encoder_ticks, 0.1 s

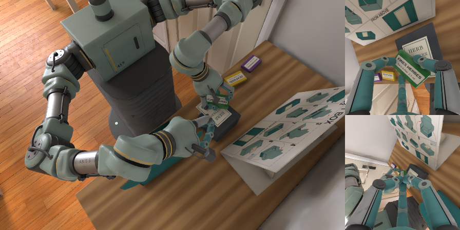R joints 103 31 -72 75 -76 83 -60, 572 -28 283, 8 83 -56, -6 -55 -83, 0, tips 0 -7 146, 6 5 147, -7 5 146. L joints 118 22 -99 113 -134 124 -39, 494 125 138, 40 31 -86, 19 -95 -25, 48, tips 0 36 147, 21 -12 144, -30 -19 147. Torso joints 204. Base. Camera 695 -210 804, -36 23 -90, 65 75 -7
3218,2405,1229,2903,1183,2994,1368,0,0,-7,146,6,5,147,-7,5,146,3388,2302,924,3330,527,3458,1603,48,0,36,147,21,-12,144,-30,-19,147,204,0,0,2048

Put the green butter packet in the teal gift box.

3217,2405,1229,2903,1183,2993,1368,0,0,-3,145,2,2,144,-4,3,145,3377,2199,973,3320,535,3444,1592,33,0,28,145,23,-13,145,-24,-9,144,204,0,0,2048
